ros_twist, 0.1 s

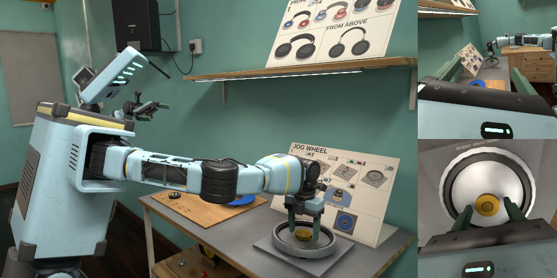R 524 -580 56, 0 0 -100, 10 -99 0, 70. L 409 103 418, 19 -98 -7, -92 -15 -36, 110. Base. Camera -220 -1069 538, 60 78 -19, 78 -62 -5

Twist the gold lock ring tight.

right_twist: {linear: {x: 0.000, y: 0.000, z: 0.000}, angular: {x: 0.00, y: 0.00, z: 0.00}}
right_gripper: {position: 0.044}
left_twist: {linear: {x: 0.000, y: 0.000, z: 0.000}, angular: {x: 0.00, y: 0.00, z: 0.00}}
left_gripper: {position: 0.110}
cmd_vel: {linear: {x: 0.000, y: 0.000}, angular: {z: 0.00}}
